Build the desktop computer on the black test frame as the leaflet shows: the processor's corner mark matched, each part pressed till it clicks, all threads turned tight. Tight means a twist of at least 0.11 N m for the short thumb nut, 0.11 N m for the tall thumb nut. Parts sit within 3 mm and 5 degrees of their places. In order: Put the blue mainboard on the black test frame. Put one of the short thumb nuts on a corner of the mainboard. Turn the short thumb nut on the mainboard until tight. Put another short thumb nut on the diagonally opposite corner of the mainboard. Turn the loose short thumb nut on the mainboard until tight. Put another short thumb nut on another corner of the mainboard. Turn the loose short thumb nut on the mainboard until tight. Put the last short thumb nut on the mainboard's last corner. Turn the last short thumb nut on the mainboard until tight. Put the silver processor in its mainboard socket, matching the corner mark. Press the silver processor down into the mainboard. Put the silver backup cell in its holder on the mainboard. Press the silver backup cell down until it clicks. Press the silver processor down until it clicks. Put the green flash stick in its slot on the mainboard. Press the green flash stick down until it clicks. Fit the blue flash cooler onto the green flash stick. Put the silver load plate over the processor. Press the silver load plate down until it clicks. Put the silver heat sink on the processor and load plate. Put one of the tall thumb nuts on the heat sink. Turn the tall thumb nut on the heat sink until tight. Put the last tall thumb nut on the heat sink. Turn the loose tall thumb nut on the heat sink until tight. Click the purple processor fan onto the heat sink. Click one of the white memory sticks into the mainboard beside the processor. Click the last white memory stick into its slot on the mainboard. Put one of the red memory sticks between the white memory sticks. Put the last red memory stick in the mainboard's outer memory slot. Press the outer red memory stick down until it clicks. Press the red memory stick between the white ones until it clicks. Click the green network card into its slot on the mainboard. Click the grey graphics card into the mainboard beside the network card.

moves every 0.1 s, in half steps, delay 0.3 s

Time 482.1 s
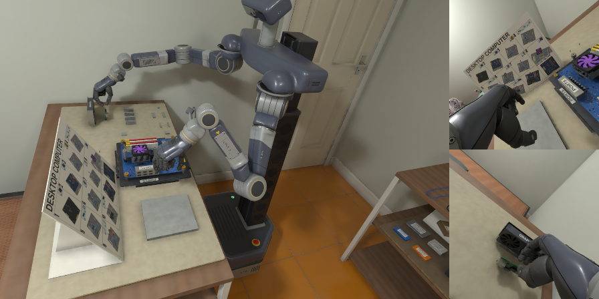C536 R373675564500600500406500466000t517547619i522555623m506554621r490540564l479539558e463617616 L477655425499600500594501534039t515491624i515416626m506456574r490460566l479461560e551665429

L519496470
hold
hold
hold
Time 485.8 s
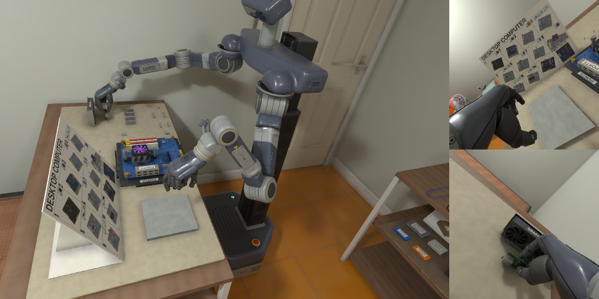C536 R373684564500600500406500465003t515537625i524555626m506555626r490540566l479539560e464623615 L487653409500600500594500534039t515491624i515416626m506456574r490460566l479461560e556664427

R503494501i497487495r500500497l501501498
R503486501r500500497l501500498
R506472499t502522491r500500497l500500498e498482504
R515458493r500500497l500500498e498472508
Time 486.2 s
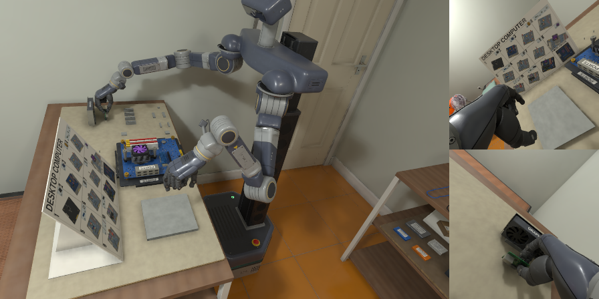C536 R373684564500600500406500465001t515538624i524554626m507555625r490540562l479540556e464623615 L487653409500600500594500534039t515491624i515416626m506456574r490460566l479461560e556664427

R527456484
R540466474m499490495r500501497l500501498
R539476472
R530484480
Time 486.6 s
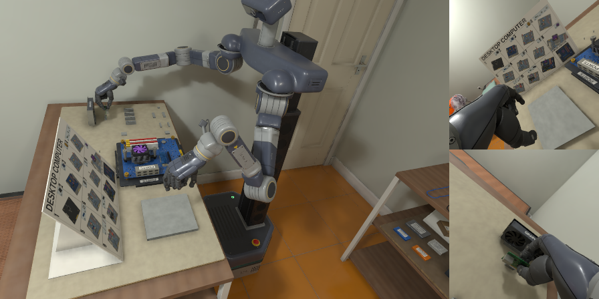C536 R376677562500600500406500465001t515538624i524554626m507554625r490540559l479540554e465618617 L487653409500600500594500534039t515491624i515416626m506456574r490460566l479461560e556664427

R517492490r499501499l500501499
hold
hold
R503498501r500502499l500500499
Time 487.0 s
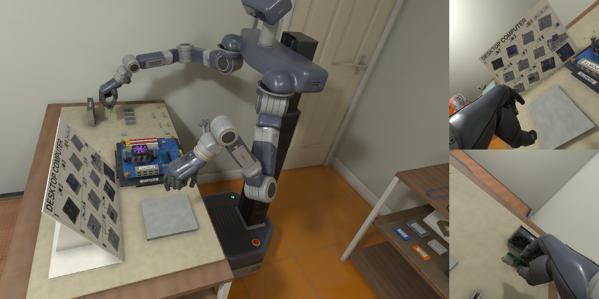C536 R382674558500600500406500465001t515538624i524554626m507555625r490541557l479541552e466616619 L487653409500600500594500534039t515491624i515416626m506456574r490460566l479461560e556664427

hold
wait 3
R516498495
R533496489
R560494480e512492516
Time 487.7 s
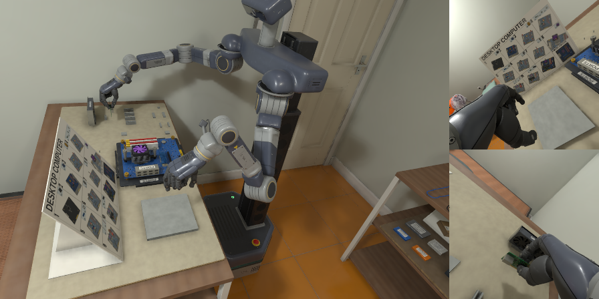C536 R383674558500600500406500465001t515538624i524554626m507555625r490543556l478542551e466616619 L487653409500600500594500534039t515491624i515416626m506456574r490460566l479461560e556664427

R581492472e518490522
R594490467e521494523
R600492465
R600492465
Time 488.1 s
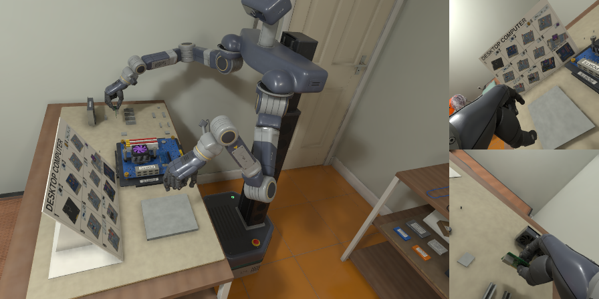C536 R394673553500600500406500465001t515538624i524554626m507555625r490543556l478542551e469615623 L487653409500600500594500534039t515491624i515416626m506456574r490460566l479461560e556664427

R600494465499502498500
R600494465e504504502
R600492465e497504495
R599490464e488508484
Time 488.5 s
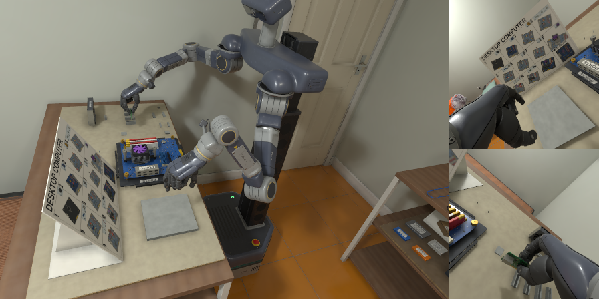C536 R416671545500600500406499466001t515538624i524554626m507555625r490543556l478542551e474617627 L487653409500600500594500534039t515491624i515416626m506456574r490460566l479461560e556664427

R599492459e478512476
R595492452e464514459
R591492445499500498500e452518443
R584492438496500498500e446522425
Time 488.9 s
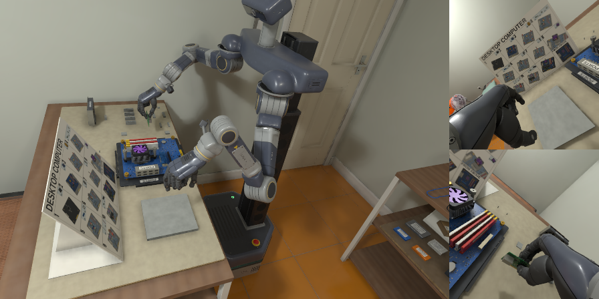C536 R438670536500600500406500466001t515538624i524554626m507555625r490543556l478542551e472618624 L487653409500600500594500534039t515491624i515416626m506456574r490460566l479461560e556664427

R578490432496502498500e440524403
R571488424495502499500e443526385
R565488419495500499500e453524375
R562490416495500499500e464520370
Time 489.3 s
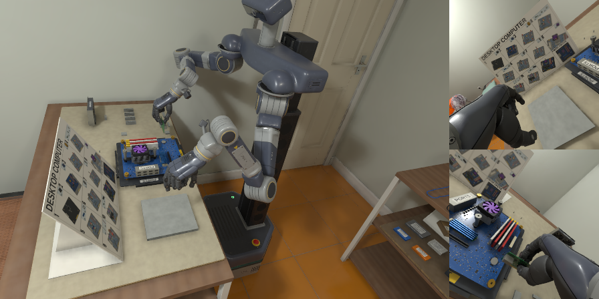C536 R456668522501600497406500467001t515538624i524554626m507555625r490543556l478542551e460623608 L487653409500600500594500534039t515491624i515416626m506456574r490460566l479461560e556664427

R558492414493500500500e477516369
R555496413492500498500e491516377
R552504420493500497500e502516391 L501498502
R539528441495500499500e511520428
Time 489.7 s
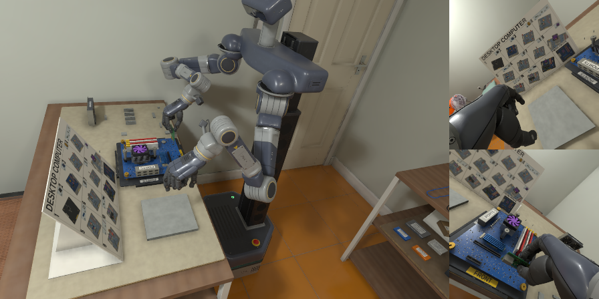C536 R469666503501600493405498468001t515538624i524554626m507555625r490543556l478542551e451628580 L487653409500600500594500534039t515491624i515416626m506456574r490460566l479461560e556664427

R525548464e513524467
R512546486e509520492
R504530500e505512504
R502514503
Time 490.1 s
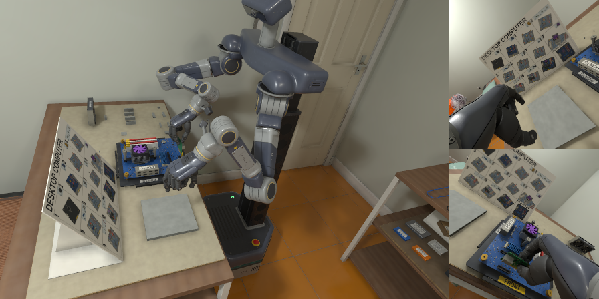C536 R477671489502599489405498468001t515538624i524554626m507555625r490543556l478542551e452632563 L487653408500600500594500534039t515491624i515416626m506456574r490460566l479461560e556664427

hold
hold
hold
hold
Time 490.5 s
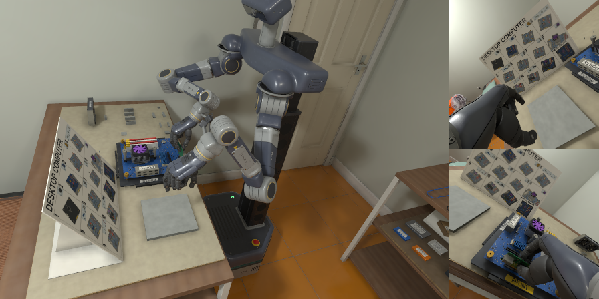C536 R478676489502599489405498468001t515538624i524554626m507555625r490543556l478542551e453634563 L487653408500600500594500534039t515491624i515416626m506456574r490460566l479461560e556664427

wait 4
R499498503
hold
hold
hold
R501502506498502501500
R502506508497502502500
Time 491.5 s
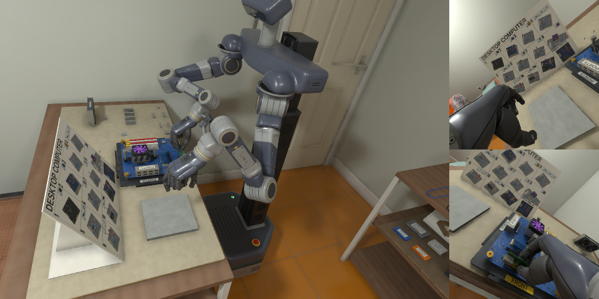C536 R478675489502599489405498468001t515538624i524554626m507555625r490543556l478542551e453634563 L487653408500600500594500534039t515491624i515416626m506456574r490460566l479461560e556664427

R501506506
R501506502498500501500
R500504500i498488496
R498502501
R497500502
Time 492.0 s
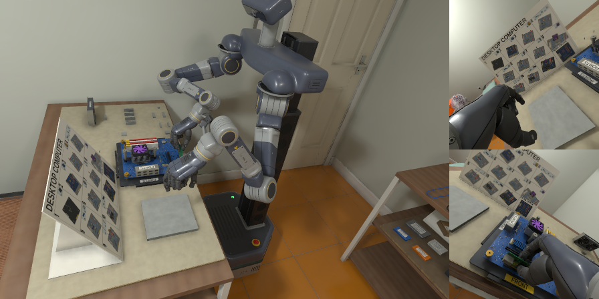C536 R478677490501599488405497469001t515538624i524554626m507555625r490543556l478542551e453634564 L487653409500600500594500534039t515491624i515416626m506456574r490460566l479461560e556664427

R497500502
R499500503
R502502503
R503502505501500502500
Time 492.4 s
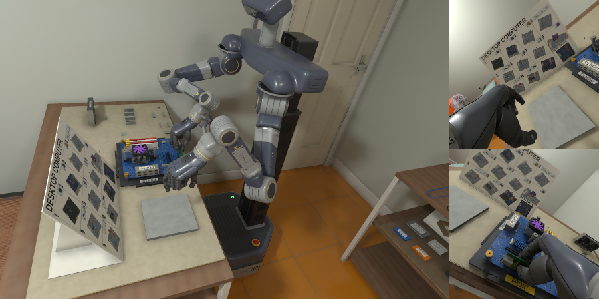C536 R477677489501599487405497469001t515538624i525553626m507555625r490543556l478542551e453635565 L487653408500600500594500534039t515491624i515416626m506456574r490460566l479461560e556664427

R501502506504500502500
R502502503507500503500
R503502501508500502500
R503502498508500502500
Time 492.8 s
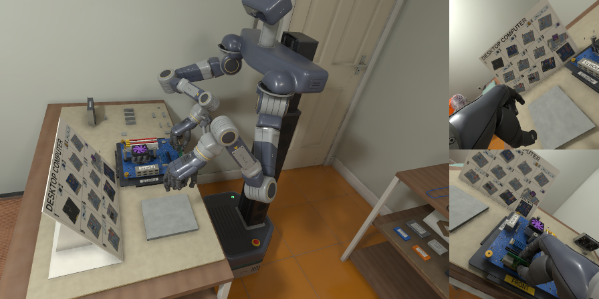C536 R477677490500599488405496469001t515538624i525554626m507555625r490543556l478542551e453635564 L487653408500600500594500534039t515491624i515416626m506456574r490460566l479461560e556664427

R503502498508500502500
R503502501505500501500
hold
hold
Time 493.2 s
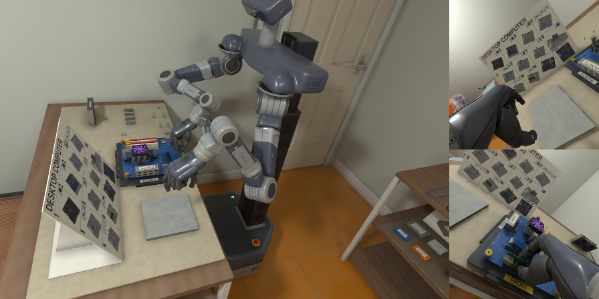C536 R478678489498600494405496469001t515538624i525554626m507555625r490543556l478542551e454634560 L487653408500600500594500534039t515491624i515416626m506456574r490460566l479461560e556664427

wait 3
Rt503522491i496489495
hold
hold
R499504503t506534482i495482491m498483490r500500501l501500501
R501510502t509546468i493474485m498476484
R502520503t509547466i492475486
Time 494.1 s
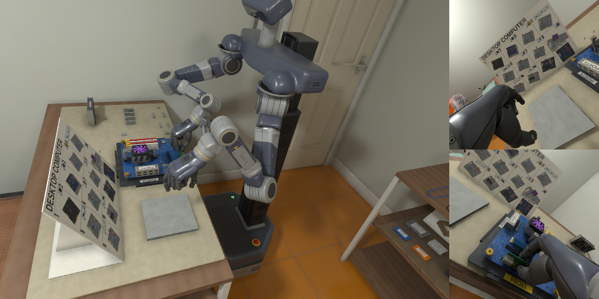C536 R478678489498600495405497469001t515538624i524554626m507555625r490543556l478542551e454634559 L487653408500600500594500534039t515491624i515416626m506456574r490460566l479461560e556664427

R504528502i491477487r500500499e501504502
R502534503t508546467i492474485l500500499
R502536503
hold
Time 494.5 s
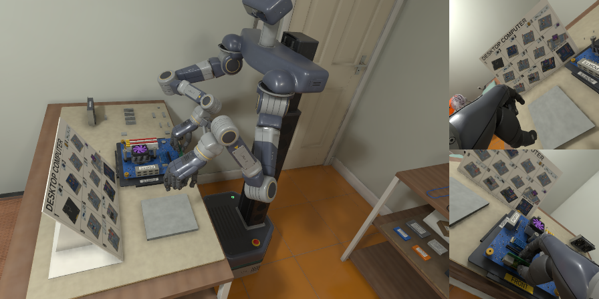C536 R478678489497600494405495469000t515539623i524553625m506554624r490543557l479542552e454634559 L487653409499600500594501534039t515491624i515416626m506456574r490460566l479461560e556664427

hold
R501528506
R500522504
R500510504
R498498504
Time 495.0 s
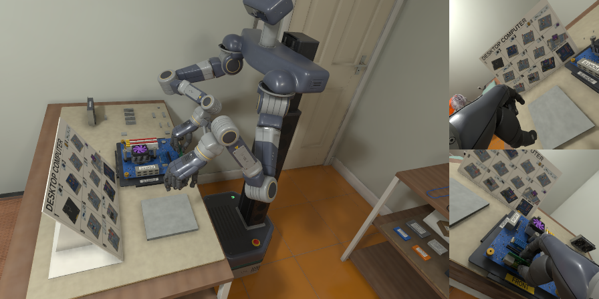C536 R478679489497600493405495469000t514539623i524553625m505554624r490543556l478541551e454634559 L487653409499600500594501534039t515491624i515416626m506456574r490460566l479461560e556664427

R498494504
R499492505
hold
hold
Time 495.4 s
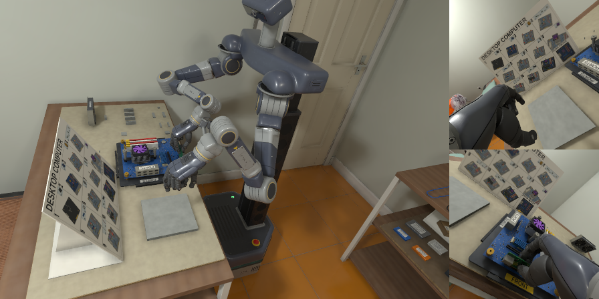C536 R478678489498600495405497468000t515539623i524553625m505554624r490543556l478541551e454634559 L487654408500600500594500534039t515491624i515416626m506456574r490460566l479461560e556664427

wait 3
Rt504527488i496486494m500487493
Rt499500500i500499500m500499500
Rt500499500i501501500m499501500
Rt499498500i501503500m497503500
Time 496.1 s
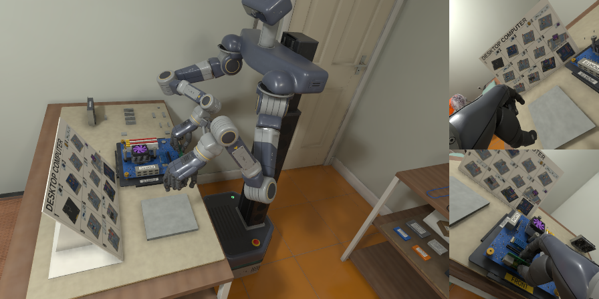C536 R478678489498600495405497468000t515539623i524553625m506554624r490543556l478541551e454634559 L487653408500600500594500534039t515491624i515416626m506456574r490460566l479461560e556664427

Rt499498499i500504499m499503499
Rt500496500i500508500m500506500r500499502l500499501
Rt500496500i500506500r500497503l500498505
Rr500498506l500499504
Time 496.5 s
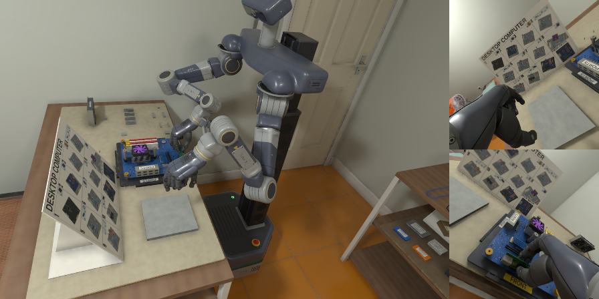C536 R478677489498600495405497469006t515535624i524556626m506556625r490543556l478541551e454634559 L487653409500600500594500534039t515491624i515416626m506456574r490460566l479461560e556664427

R501496502t500499501r500499504
R501488502l501499504
R501478502r500500502l501499504
R501468502l501499504e495482491
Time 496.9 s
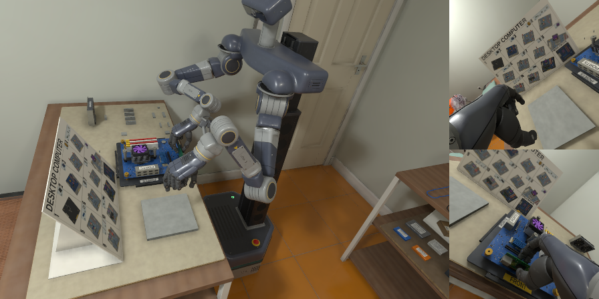C536 R477677489498600495405497469016t515531623i524562625m506562625r490540560l478540555e454634559 L487653408500600500594500534039t515491624i515416626m506456574r490460566l479461560e556664427

R501466502r500500502
R501472502r500500502
R502484503r500500502
Rr500500502
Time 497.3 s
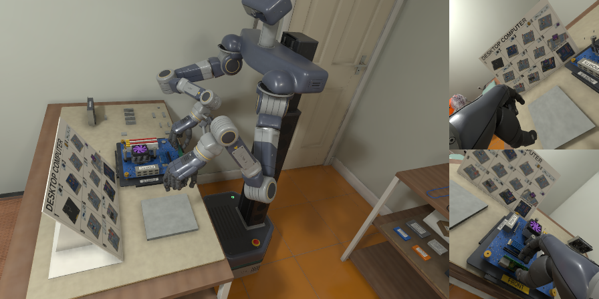C536 R477672489498600495405497469016t515531624i524562625m506562625r490540563l479539559e453631558 L487653408500600500594500534039t515491624i515416626m506456574r490460566l479461560e556664427

hold
hold
hold
hold
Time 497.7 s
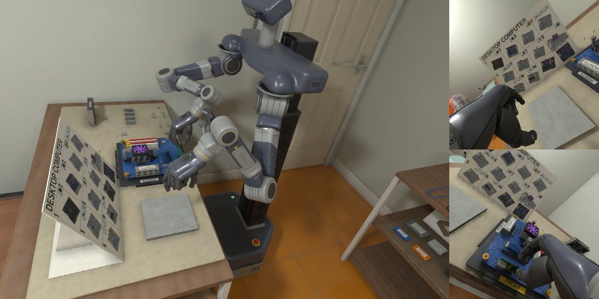C536 R477669489498600495405497469016t515531624i524562625m506562625r490540566l479539560e452630557 L487653408500600500594500534039t515491624i515416626m506456574r490460566l479461560e556664427

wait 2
R486498511t500492500i500508500m500509500
R466494521t500487500i500513500m500514500
R436492536
R410490552e488476612
R396488560502498499500e496470626
R391486563e511476624
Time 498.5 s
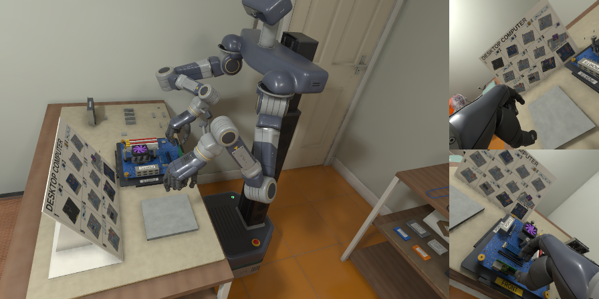C536 R472668492498600495405497468035t515522625i524572626m506572625r490540566l479539560e451629567 L487653408500600500594500534039t515491624i515416626m506456574r490460566l479461560e556664427

R389486564e523480612
R388486563501500502500e526480598
R390486561e528480581
R390486561502500499500e526480566
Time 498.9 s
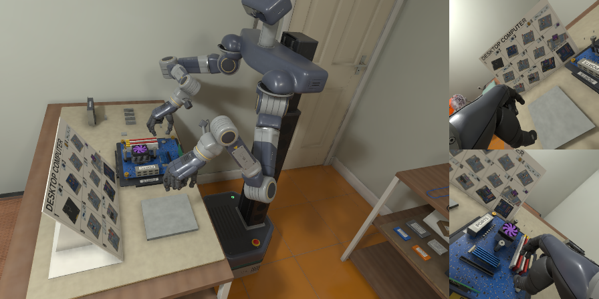C536 R449666505499600496405498468042t515518624i524575625m506576625r490540566l479539560e453624594 L487653409500600500594500534039t515491624i515416626m506456574r490460566l479461560e556664427

R388486563e524484551
R388486563e520488537
R390486561501498502500e514486527
R390486561e507486515
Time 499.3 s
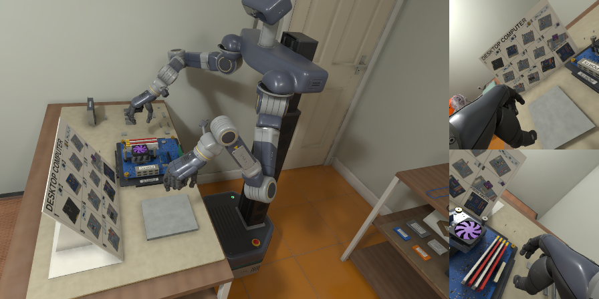C536 R424663519499600498405499468042t515518624i524575625m506576625r490540566l479539560e459619609 L487653409500600500594500534039t515491624i515416626m506456574r490460566l479461560e556664427

R392488560e500488504
R390486561501500502500e494488494
R390486561503500501500e487490482
R392486560e482490474
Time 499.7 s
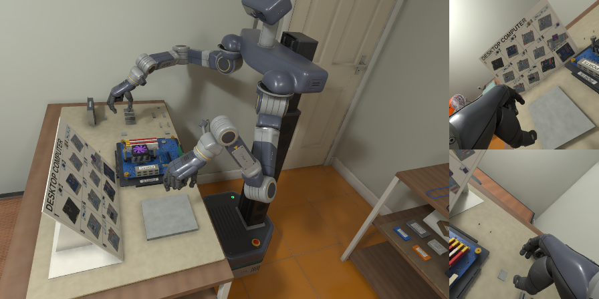C536 R399661533500600498406499467042t515518624i524575625m506576625r490540566l479539560e461616613 L487653409500600500594500534039t515491624i515416626m506456574r490460566l479461560e556664427

R392488560e475492462
R395492558501498502500e470492450
R417518545
R446540530
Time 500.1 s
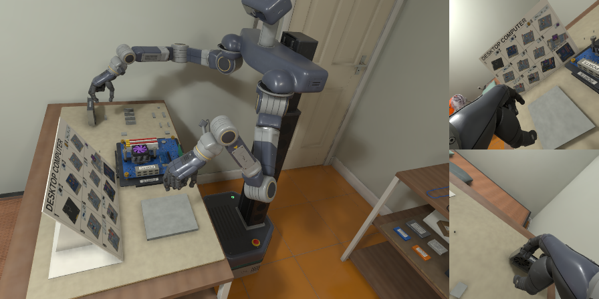C536 R375658547500600499406500467042t515518624i524575625m506576625r490540566l479539560e457614608 L487653409500600500594500534039t515491624i515416626m506456574r490460566l479461560e556664427

R474542515
R493530504503500501500
R502514499
hold
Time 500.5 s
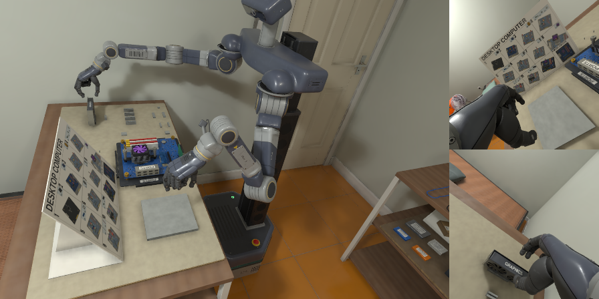C536 R358663557500600499406500466042t515518624i524575625m506576625r490540566l479539560e453616600 L487653409500600500594500534039t515491624i515416626m506456574r490460566l479461560e556664427

R504500500
hold
hold
hold
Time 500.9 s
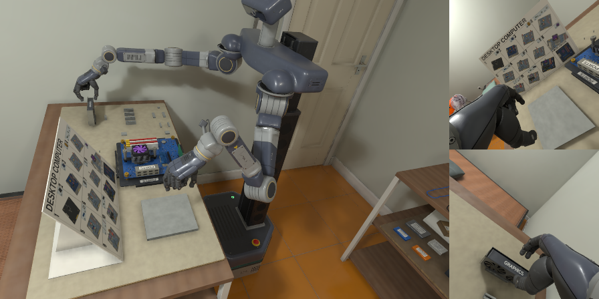C536 R358666557500600500406500466042t515518624i524575625m506576625r490540566l479539560e453617599 L487653409500600500594500534039t515491624i515416626m506456574r490460566l479461560e556664427

hold
hold
hold
R503496498
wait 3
